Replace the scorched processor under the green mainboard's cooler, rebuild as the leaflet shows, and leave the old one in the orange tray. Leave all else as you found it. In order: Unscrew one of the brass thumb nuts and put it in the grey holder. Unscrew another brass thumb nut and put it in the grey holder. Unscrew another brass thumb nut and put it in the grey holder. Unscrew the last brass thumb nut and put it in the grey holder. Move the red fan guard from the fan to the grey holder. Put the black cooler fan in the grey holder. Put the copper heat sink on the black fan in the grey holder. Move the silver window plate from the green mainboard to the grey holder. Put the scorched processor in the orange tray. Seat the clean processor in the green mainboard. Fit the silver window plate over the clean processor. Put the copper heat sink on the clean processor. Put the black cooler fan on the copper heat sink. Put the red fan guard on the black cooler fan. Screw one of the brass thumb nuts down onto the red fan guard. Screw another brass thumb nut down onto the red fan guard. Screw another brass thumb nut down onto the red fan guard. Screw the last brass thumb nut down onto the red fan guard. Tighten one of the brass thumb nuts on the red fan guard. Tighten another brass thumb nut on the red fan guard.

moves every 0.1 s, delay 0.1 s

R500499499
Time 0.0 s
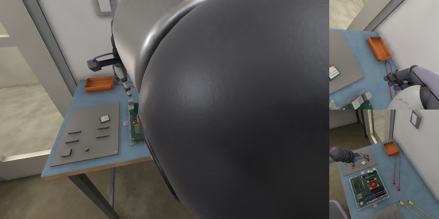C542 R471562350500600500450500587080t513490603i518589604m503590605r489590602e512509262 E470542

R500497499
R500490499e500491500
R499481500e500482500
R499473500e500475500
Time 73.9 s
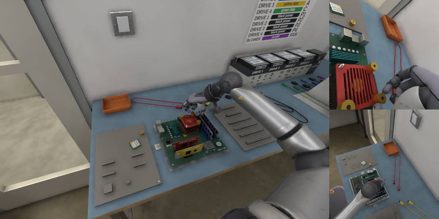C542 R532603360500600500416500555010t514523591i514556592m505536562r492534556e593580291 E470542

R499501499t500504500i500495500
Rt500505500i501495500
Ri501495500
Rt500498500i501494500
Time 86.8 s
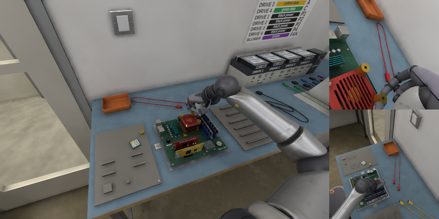C542 R532602360500600500444500583006t515525590i515550592m506538553r492536547e594581289 E470542

R500500498500542500500t500498500
R499499498500553500500i499504500m500499503r500499503
R499499498500561500500t500501500m500500505r500499504
R499499499501566500500m500500505r500499504
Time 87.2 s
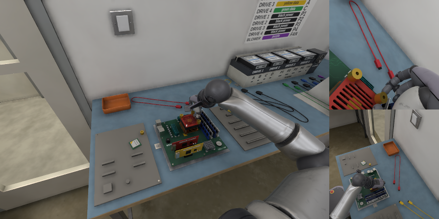C542 R532602359500600499488501599012t514522590i514555592m506538553r492536547e593577292 E470542

R499499499501568499500m500500505r500499505
R499499499501569499500m500499504r500499504
R498499498501569499500m500499504r500499503e451450529
R498499498500568499500r500500502e446449522
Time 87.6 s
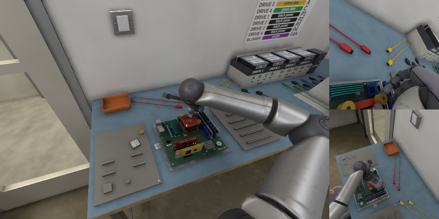C542 R533602359500600499564501576011t514523590i514556592m506537560r492534553e583559302 E470542

R498499498500568499500r500500501e440447515
R499498498501568499500e436450509
R498497498501569499500e437462506
R498497499502569500500e447480507
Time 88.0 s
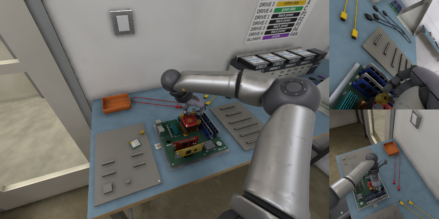C542 R532603358500600498600500503011t514523590i514556592m506536562r492534555e562541309 E470542

R497497500501568500500
R497499500501568500500
R497499499500567500500
R498500499500567500500
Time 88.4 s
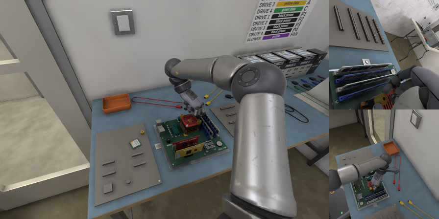C542 R532602358500600500568500427011t514523590i514556592m506536562r492534555e548538312 E470542

R499499500500567500500
R499499500500568500500e531515499
R499499500500568500500e547518493
R500499500500568500500e560522485
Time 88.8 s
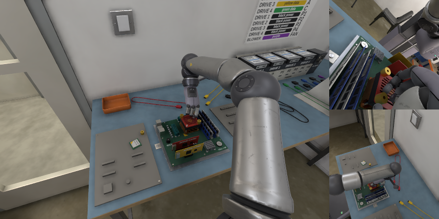C542 R531602359501600500491500400011t514523590i514556592m506536562r492534555e552544314 E470542

R501499500500568500500e565525477
R500498500500569500500
R499498500500568501500e561532465
R498499499500568501500e557550464
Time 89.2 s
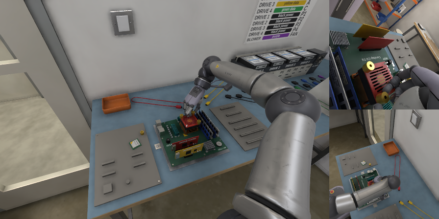C542 R532602359501600500420501441011t514523590i514556592m506536562r492534555e573552307 E470542

R498499499500566501500
R500498500501561501500
R500497501501553501500e520549479
R500498501500540501500
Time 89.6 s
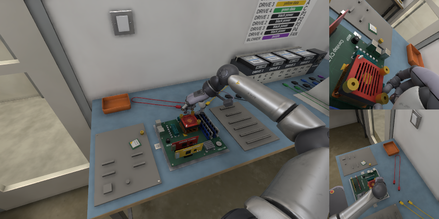C542 R531602359501600500401501517011t514523590i514556592m506536562r492534555e590570295 E470542

R501499500500528500500
R500500500500515500500
hold
hold
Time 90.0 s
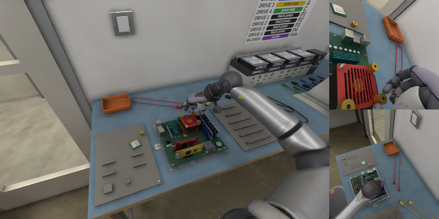C542 R532602360500600500416500554011t514523590i514556592m506536562r492534555e593580291 E470542

hold
Rt500504500i500495500
Rt500505500i501495500
Ri501495500
R499500499t500498500i501494500
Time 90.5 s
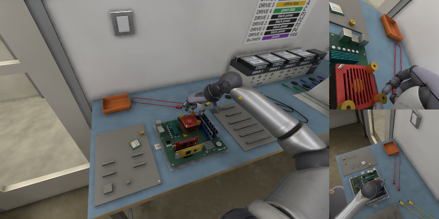C542 R532603360500600500416500555007t514525590i515553592m506536562r492534555e593580291 E470542

R499500499i500495500
R499500499500498499500t500500499i500498498
R500500499500491499500t501505498i501496496m500500498r500500499
R500499499500481500500t501509497i502493495m500500497r500500497
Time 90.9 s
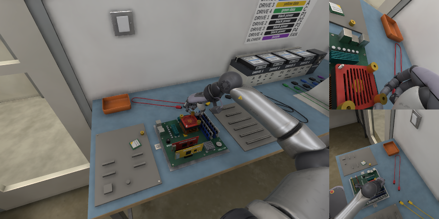C542 R532603360500600500416500554006t514524590i515549592m506536562r492534555e594580291 E470542

R499499499500469500500t501508497i502492496
R498499498500458500500t501508497i502490496m500500497
R498499498500447500500m500500497r500500498e478458525
R499499498499438500500r500500498
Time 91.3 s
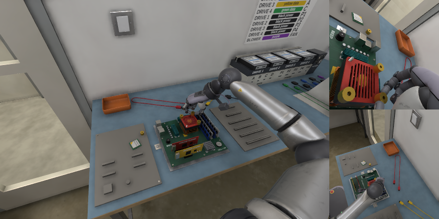C542 R532603360501600500403501524004t514527590i517550591m506536559r492534552e591573294 E470542

R499500498500433500500i500490495m500500497r500500498
R499500498500432501500r500500498
R499500498500432501500
R499500498499431500500m500500498r500501498
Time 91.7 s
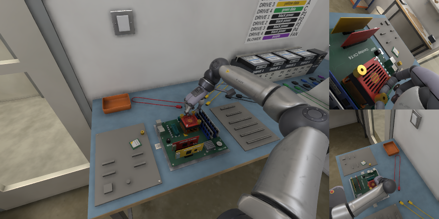C542 R532602359501600500414501449003t514527590i517549592m506537556r492534550e578558306 E470542

R499500498499431500500
R499500498500431500500e458490516
R500500498500432500500m500501499r500501499e464481507
R500500498500432500500e470473500
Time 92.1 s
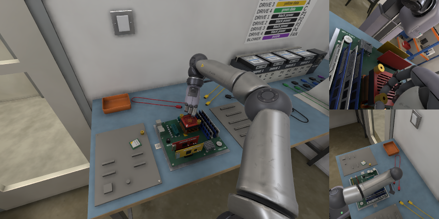C542 R531602359500600500481500402003t514527590i517549592m506537554r492535548e561553315 E470542

R501499498500432499500e477469494
R501499499500432499500
R501499499500432500500
R501499499500431500500
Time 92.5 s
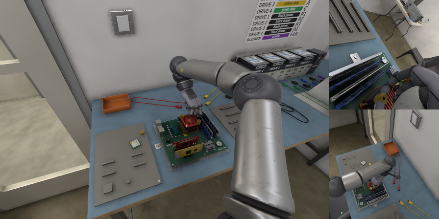C542 R532602358500600500560500420004t514526590i517549592m506538553r492536547e552544314 E470542

R501499500500431500500
R501499500500432500500
R501499500500432500500
R501499500500432500500t503509496
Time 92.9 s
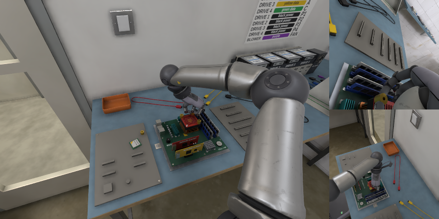C542 R533602358500600500600500492004t514526590i517549592m506538553r492536547e560539309 E470542

R500500501500432500500
R499500501500432500500e561548478
R497500501499432501500e562581480
R497500501500432501500
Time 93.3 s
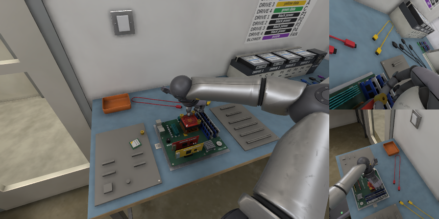C542 R533602359500600500572500569004t515526590i517549592m506538553r492536547e578545301 E470542

R498500501500433500500
R499500500501434499500e522566476
R499499500501440500500
R500497500500448500500
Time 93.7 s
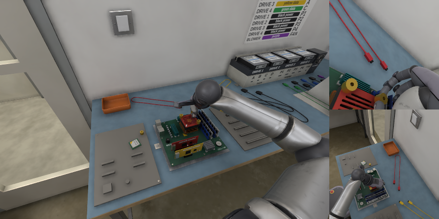C542 R532602359500600499497501600004t514527590i517549592m506538553r492536547e592576293 E470542

R500496501500461500500
R500496500500473500500
R500498500501485500500
hold
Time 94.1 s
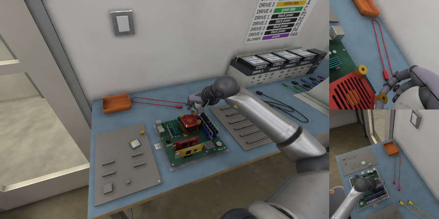C542 R532601360500600500446501584004t515527590i517549592m506538553r492536547e594582290 E470542

hold
hold
R499494499t501508497i500492495
R499488499t501507497
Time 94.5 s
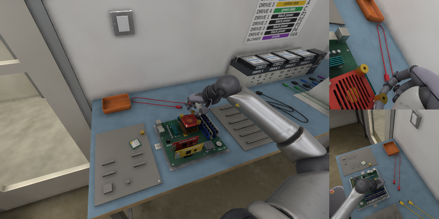C542 R532601360500600500441500581004t515527590i517549592m506538553r492536547e594582290 E470542

R496482499t501506498i500493496
R492481498i501494497
R483486497499501500500t501505498
R474493496499502500500
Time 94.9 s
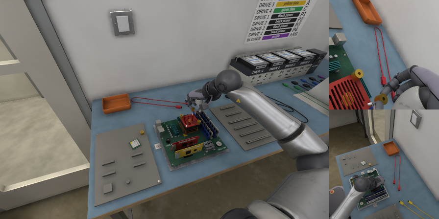C542 R531596359500600500441500581004t515526590i515549592m506538553r492536547e593579291 E470542

R460498494500503500500i501495497
R449499493500504500500t501503499i501497498
R441499491500504500500t500501500i500498499m500500501e478461522
R438499491500504500500t500502499m500500502r500500501e470457524
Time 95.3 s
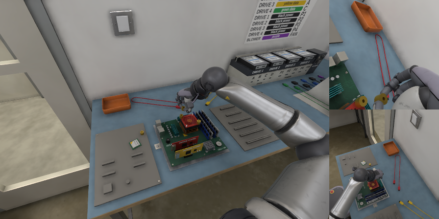C542 R519595358500600500444500583004t516526590i515549592m506538553r492536547e590569295 E470542

R437500490500504501500i500497499e464459524
R437499490501504501500t500504498i500496498e458459523
R437500490500504501500i501496497m500500499
R437501490500504501500t500505498i501495497r500500499
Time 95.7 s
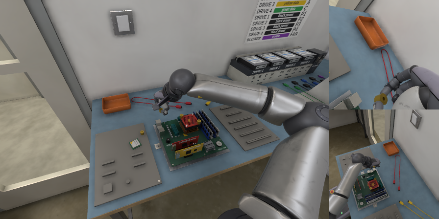C542 R497594355501600499449501586005t515526590i515549592m506538555r492536548e578553304 E470542

R439508491500504500500m500500498
R445517491501504500500t501506498i501494498
R460533494
R477545496
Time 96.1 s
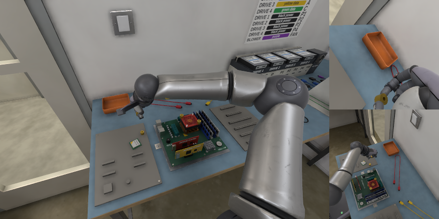C542 R476597352501600499453501588004t515526590i515549591m506538553r492536547e559543311 E470542

R491547498
R498540498500500501500
R499528498t501504499i501496498
R500518498t500503499i500498499m500500501r500500501
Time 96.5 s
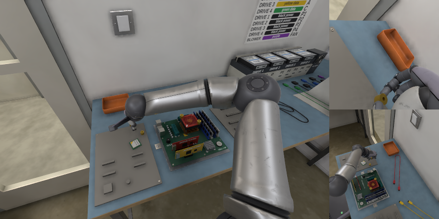C542 R470613351500600500454500589004t515526590i515548592m506537553r492536547e551545315 E470542

Rm500500502r500500502
R500503499m500500503r500499502
Rr500499502
hold
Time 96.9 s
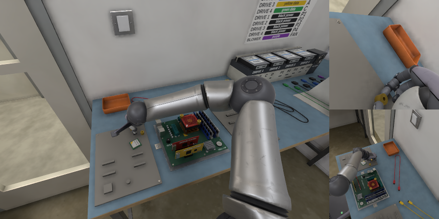C542 R470617351500600500454500589005t515526590i515549592m506537555r492535549e551547316 E470542

Ri500496498
Ri500497499
Rt500501500i500499500
Rt500499500i500501500
Rt500498500i500502500
R500500500500499500500t500496500i500504500
Rt499495500i499505500
R499497499i499508500m500499503r500499502
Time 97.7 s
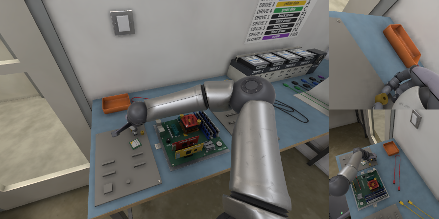C542 R470617351500600500454500589009t515523590i515551592m506538556r492535550e551547316 E470542

R499489499500503500500t500499500i499508500m500499504r500499504
R499477499500508500500t500501500i499505500m500500505e499493497
R500462499500514500500i500501500r500500503
R503451499500519499500i500498500
